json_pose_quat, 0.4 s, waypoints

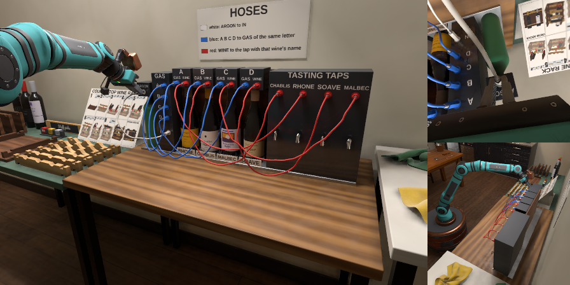R 998 368 277, 77 -4 -64, 5 100 0, 13. Camera 99 -403 427, 86 41 -32, 42 -91 -3
{"arm": {"position": [0.998, 0.368, 0.277], "rotation": [0.427, 0.021, 0.904, -0.011], "gripper": 0.013}}

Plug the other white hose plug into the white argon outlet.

{"arm": {"position": [1.012, 0.367, 0.277], "rotation": [0.429, 0.022, 0.903, -0.010], "gripper": 0.000}}
